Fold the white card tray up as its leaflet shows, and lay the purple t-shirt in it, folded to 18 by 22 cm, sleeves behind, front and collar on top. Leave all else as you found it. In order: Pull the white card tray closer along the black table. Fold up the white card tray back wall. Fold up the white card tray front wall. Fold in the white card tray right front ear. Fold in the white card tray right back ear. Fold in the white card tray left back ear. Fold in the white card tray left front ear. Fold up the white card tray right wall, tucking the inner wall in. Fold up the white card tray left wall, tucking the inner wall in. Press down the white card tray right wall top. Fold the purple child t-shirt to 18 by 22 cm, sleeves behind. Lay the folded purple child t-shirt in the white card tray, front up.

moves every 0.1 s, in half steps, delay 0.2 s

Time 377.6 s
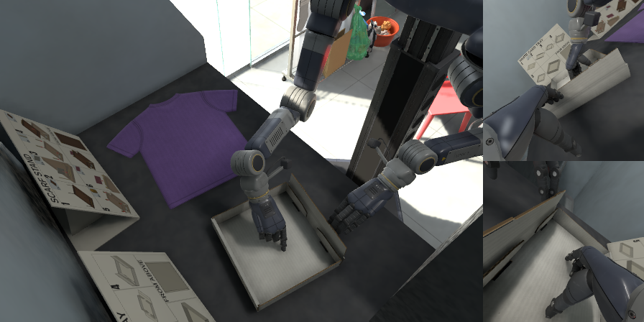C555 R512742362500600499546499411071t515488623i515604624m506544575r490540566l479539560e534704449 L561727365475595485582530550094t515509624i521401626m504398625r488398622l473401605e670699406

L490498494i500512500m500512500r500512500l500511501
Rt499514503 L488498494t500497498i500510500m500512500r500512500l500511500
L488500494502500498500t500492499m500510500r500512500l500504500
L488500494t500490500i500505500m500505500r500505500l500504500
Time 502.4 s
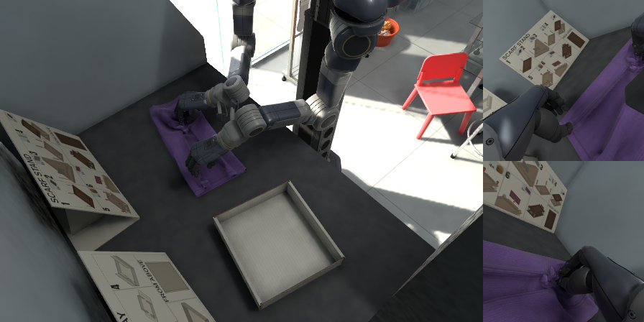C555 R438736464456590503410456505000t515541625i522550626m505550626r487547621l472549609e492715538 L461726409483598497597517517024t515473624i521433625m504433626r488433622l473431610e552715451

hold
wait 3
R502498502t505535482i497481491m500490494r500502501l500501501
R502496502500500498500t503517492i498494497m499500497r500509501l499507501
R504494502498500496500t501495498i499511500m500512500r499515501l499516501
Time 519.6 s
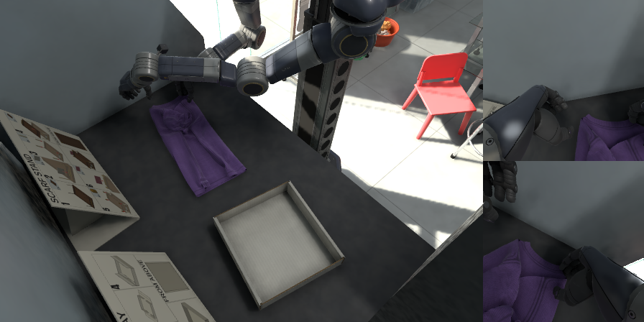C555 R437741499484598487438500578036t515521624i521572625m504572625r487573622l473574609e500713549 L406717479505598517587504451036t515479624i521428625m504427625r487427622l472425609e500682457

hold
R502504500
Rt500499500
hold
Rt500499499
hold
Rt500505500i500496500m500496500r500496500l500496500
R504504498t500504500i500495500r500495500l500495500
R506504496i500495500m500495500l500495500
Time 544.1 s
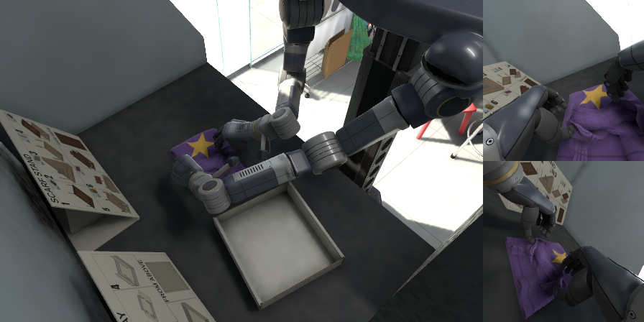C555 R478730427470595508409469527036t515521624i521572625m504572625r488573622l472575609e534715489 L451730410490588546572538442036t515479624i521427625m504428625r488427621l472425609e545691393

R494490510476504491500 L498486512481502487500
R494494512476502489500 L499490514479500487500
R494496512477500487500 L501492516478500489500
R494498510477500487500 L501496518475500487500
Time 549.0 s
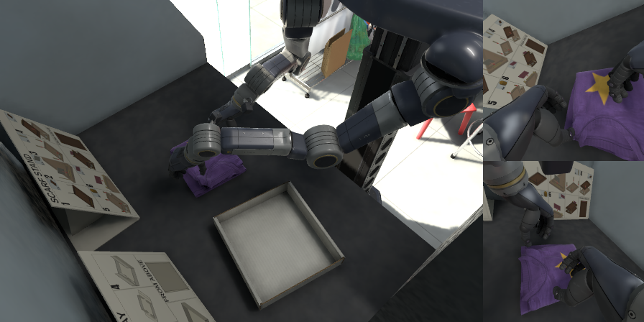C555 R474725430497595469400499506036t515521624i521572625m504572625r488573622l472575609e537709508 L453726406513599505594489467044t515483624i521423625m504424625r488423621l472422609e544690397

R489498518511476516500 L496498502502474506500
R489496518511476516500 L496498502502474506500
R489496518513476516500e490474540 L498496500502474506500
R489496518513474516500 L498496500502474506500
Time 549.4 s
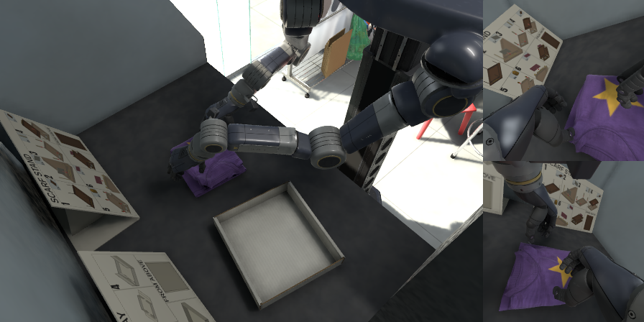C555 R471725435491597476402487485036t515521624i521572625m504572625r488573622l472575609e537705516 L452725406507599509599494488044t515483624i521423625m504424625r488423621l472422609e548694399

R489498520513474516500 L498496502500474506500
R489498520513476516500 L498498502500474506500
R489498518511478514500 L498498500502476506500
R494498510506486508500 L500498500502484504500
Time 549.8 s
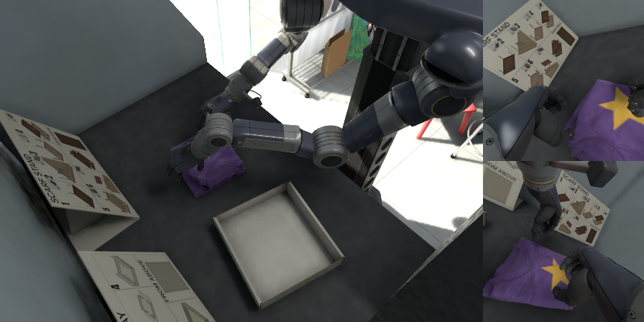C555 R468725440483597484409479465036t515521624i521572625m504572625r488573622l472575609e535699526 L451725406501599511600498508044t515483624i521423625m504424625r488423621l472422609e550696401

hold
L502498500
hold
hold
hold
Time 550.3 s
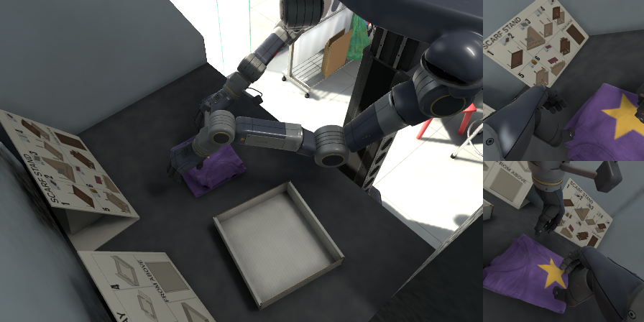C555 R466724442480597486413476456036t515521624i521572625m504572625r488573622l472575609e533694531 L450725406498599512598500518044t515483624i521423625m504424625r488423621l472422609e552697402

R504498500
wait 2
Ri500501500
Rt515507501i501511501m500505502r500501500
Rt539525493i502533497m500523503r499512501l499504500
Rt549545478i504554484m500556495r498530500l495517497
Rt534558462i504551477m500568479r496558485l492529491
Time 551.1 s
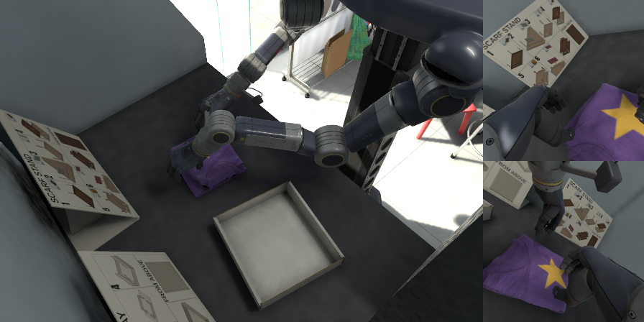C555 R466724442480597486413476457037t519522625i521576626m504573626r488573622l472575609e534694530 L450725406498599512598500517044t515483624i521423625m504424625r488423621l472422609e552697402

Rt501560456i503532479m500551475r496555477l491535483
Rt486540469i502515486r498530483l494526484
Rt485517488i501507493m501508492r499510492
Rt492503500i501504496r499506494l498508493
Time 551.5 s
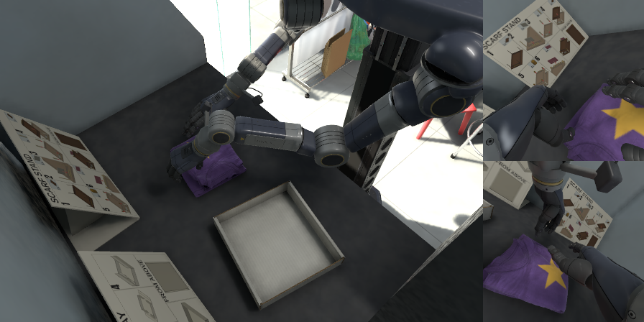C555 R466724442480597486413476457039t571586586i526636605m504645610r484631610l464605600e534694530 L450725406498599512598500517044t515483624i521423625m504424625r488423621l472422609e552697402

R502502500500500502500t498501501i500502498l499505494
R496518502498498506500l499503496
R490538502496496510500
R488548502496496512500e522496503
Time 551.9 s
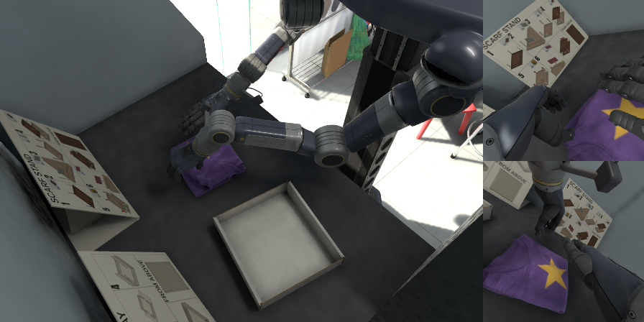C555 R466725442480597486413475457029t556603575i527643597m505653602r482644599l461622587e534694531 L450725406498599512598500517044t515483624i521423625m504424625r488423621l472422609e552697402

R490548502497496514500e524500499
R490546502497496514500
R492546502496496512500t501500500
R494548500
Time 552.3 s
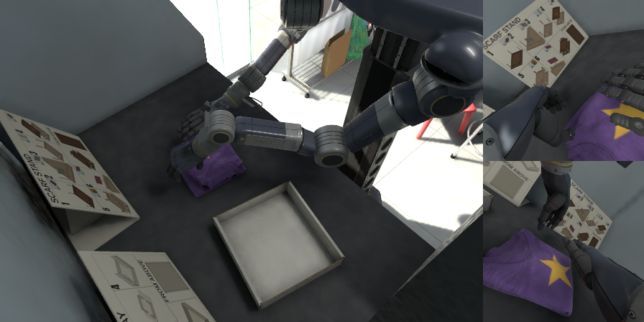C555 R463734442472594483417467455029t556604574i527643597m505653602r482644598l460623585e539693531 L450725406498599512598500517044t515483624i521423625m504424625r488423621l472422609e552697402

R496550500498500504500t499500500
R496548500t497501500
R498544502t496501500
R500526502t499500500
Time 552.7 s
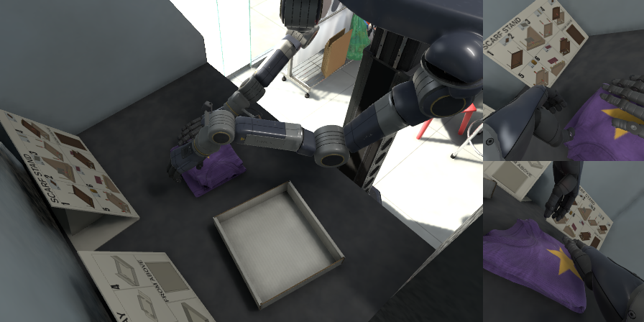C555 R461745442466592481420461454030t557603574i527643597m505653602r482644598l460623585e545696527 L450725406498599512598500517044t515483624i521423625m504424625r488423621l472422609e552697402

hold
R502498500
Rt501500500
hold
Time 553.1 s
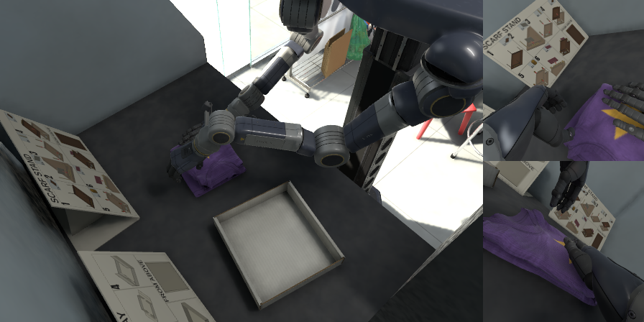C555 R460752442466592480420461454029t555604574i527643597m505653602r482644598l460623585e548699524 L450725406498599512598500517044t515483624i521423625m504424625r488423621l472422609e552697402

R502500500
R502504500
R504510500
R504512500
R504512500
R504512502
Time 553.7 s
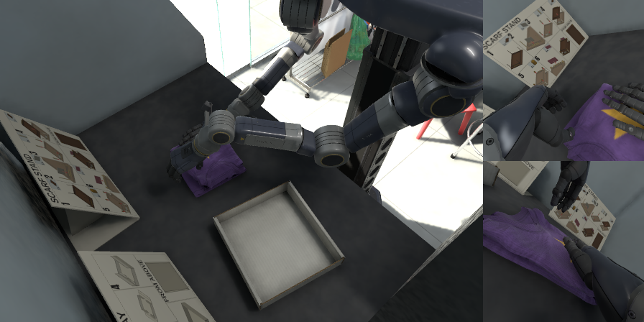C555 R460753442466592481420461454029t556604574i527643597m505653602r482644598l460623585e548699523 L450725406498599512598500517044t515483624i521423625m504424625r488423621l472422609e552697402

R502512502
R502512500
R504514500
R504514502m499499500r501500500
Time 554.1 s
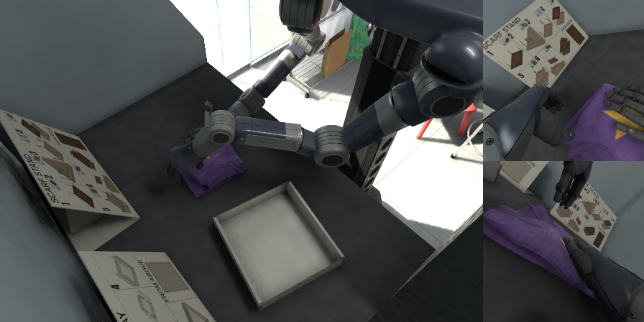C555 R460756443466592480420460454029t555604574i527644597m505654602r482645597l460623585e550700521 L450725406498599512598500517044t515483624i521423625m504424625r488423621l472422609e552697402

hold
R504510502m500498502r501499501
R504512502t501499501i500498502m500498503
R504512502r500498502
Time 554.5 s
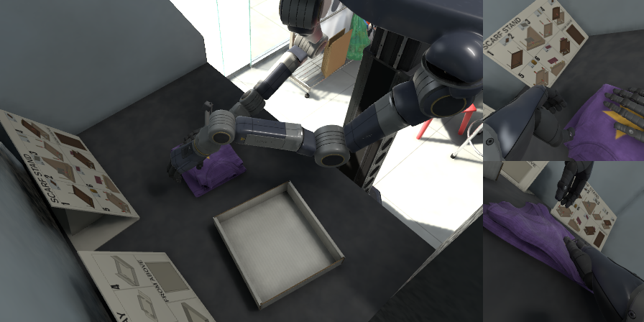C555 R461757442465591480421459455030t555605574i527645596m504655600r482646596l460623585e551701520 L450725406498599512598500517044t515483624i521423625m504424625r488423621l472422609e552697402

R504514502m500497504
Rt501499502i500498503m500496505r500498503
R504514504i500497503r501498503
Rt501498502i501497504m500496505
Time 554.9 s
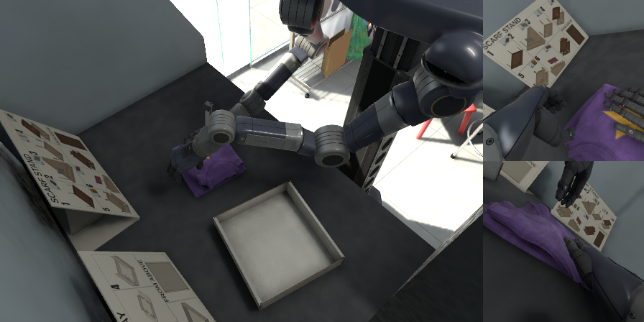C555 R461757442465591479421459455030t555605573i527645595m504655600r482646596l460623585e552701519 L450725406498599512598500517044t515483624i521423625m504424625r488423621l472422609e552697402

Rt502498502m500496505r501497503
Rt501498502r501497503
Ri500497504m500495505r501497503
Rt501499502m500495505
